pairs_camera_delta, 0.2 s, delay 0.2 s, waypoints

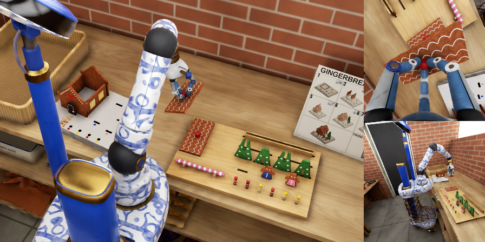R 6 -104 1774, 27 76 59, -96 27 10, 14, tips 0 -16 146, 12 7 146, -13 8 147. Base. Camera 2216, 3 -70 -72

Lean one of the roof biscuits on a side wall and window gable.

position x=-5 y=-2 z=+1 rotation rx=+0.0 ry=+0.3 rz=-0.5 grip=-14 thumb thumb_x=+0 thumb_y=+11 thumb_z=-5 index index_x=-13 index_y=-7 index_z=-8 middle middle_x=+13 middle_y=-9 middle_z=-8 | base forward=+0 left=+0 turn_left=+0.0
